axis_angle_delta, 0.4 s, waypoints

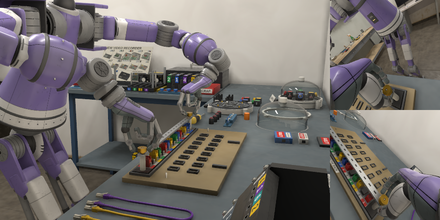R 431 -226 87, 4 1 -100, 92 40 4, 29, tips 15 25 124, 24 68 125, 6 69 125, -10 40 66. L 438 224 88, -4 -4 -100, 72 69 -5, 30, tips 15 -25 124, 24 -69 125, 6 -69 125, -10 -41 66. Base. Camera 797 -1075 384, -32 92 -21, 94 33 0

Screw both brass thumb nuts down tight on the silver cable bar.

right position: 0.2 0.0 0.1; rotation: 0.02 -0.01 1.00 25.8; gripper: 2.9; thumb: 0.0 0.1 0.0; index: 0.0 0.0 0.0; middle: 0.0 -0.1 0.0; ring: 0.0 0.0 0.0
left position: -0.2 0.0 -0.1; rotation: -0.02 0.00 1.00 26.0; gripper: 3.0; thumb: 0.0 0.0 0.0; index: 0.0 -0.1 0.0; middle: 0.0 0.0 0.0; ring: 0.0 0.0 0.0
base: 0.0 0.0 0.0
